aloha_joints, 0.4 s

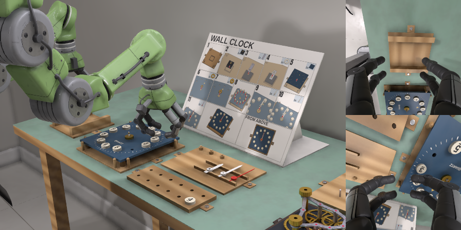R joints -18 -6 26 84 144 113 47, 486 -62 58, 18 8 -98, -41 91 0, 29, tips 18 -23 130, 18 22 131, -18 21 130, -18 -22 130. L joints 17 4 2 108 116 152 -81, 425 305 94, 0 0 -100, 100 0 0, 80, tips 18 48 147, 18 -48 147, -18 -48 146, -18 48 146. Torso joints 823. Base. Camera -297 -1075 588, 59 73 -35, 76 -64 -6
[0.302, 0.073, 0.043, 1.881, 2.027, 2.659, -1.411, 0.63, 0.018, 0.048, 0.147, 0.018, -0.048, 0.147, -0.018, -0.048, 0.146, -0.018, 0.048, 0.146, -0.310, -0.105, 0.445, 1.467, 2.517, 1.968, 0.818, 0.23, 0.018, -0.023, 0.130, 0.018, 0.022, 0.131, -0.018, 0.021, 0.130, -0.018, -0.022, 0.130, 0.823, 0.000, 0.000, 0.000]

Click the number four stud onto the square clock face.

[0.301, 0.074, 0.042, 1.881, 2.028, 2.656, -1.409, 0.64, 0.018, 0.048, 0.147, 0.018, -0.048, 0.147, -0.018, -0.048, 0.146, -0.018, 0.048, 0.146, -0.081, -0.319, 0.490, 1.651, 2.511, 2.006, 0.712, 0.23, 0.018, -0.023, 0.130, 0.018, 0.022, 0.131, -0.018, 0.021, 0.130, -0.018, -0.022, 0.130, 0.823, 0.000, 0.000, 0.000]
